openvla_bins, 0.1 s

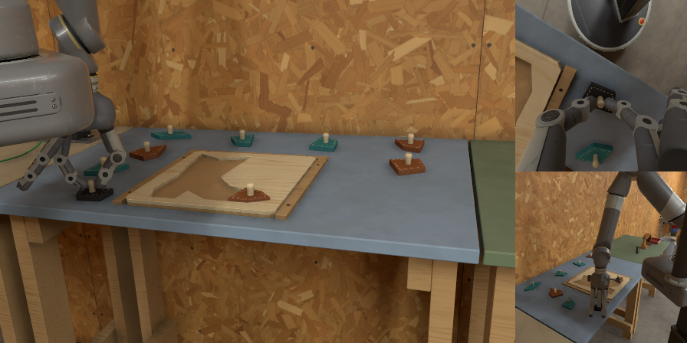R -328 15 1054, -1 95 30, -99 3 -14, 10, tips 0 -19 175, 30 116 164, 0 15 177, -30 116 164. Base. Camera 366, -5 -95 -31

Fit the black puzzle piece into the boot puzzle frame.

128 127 128 128 128 128 0 128 128 128 128 127 129 128 128 128 128 127 129 128 128 128
